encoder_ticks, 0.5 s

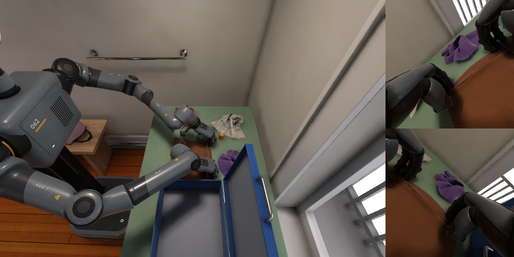R joints 61 28 -59 59 -137 54 -139, 693 -25 16, 0 0 -100, 99 12 0, 19, tips 17 30 123, 25 65 124, 6 66 124, -14 62 121. L joints 44 38 -53 82 30 -57 49, 691 144 15, 1 0 -100, -100 9 -1, 18, tips 17 -32 122, 25 -65 124, 6 -66 124, -14 -63 121. Torso joints 617. Base. Camera 666 -450 825, -5 65 -76, 100 5 -2
2746,2370,1379,2725,492,2660,461,19,17,30,123,25,65,124,6,66,124,-14,62,121,2545,2479,1439,2985,2388,1401,2607,18,17,-32,122,25,-65,124,6,-66,124,-14,-63,121,617,0,0,2048

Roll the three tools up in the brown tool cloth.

2741,2373,1375,2732,492,2662,466,0,19,53,115,24,50,120,6,56,122,-14,59,121,2538,2480,1437,2989,2385,1398,2609,0,19,-53,115,24,-51,120,6,-57,122,-14,-58,121,616,0,0,2048
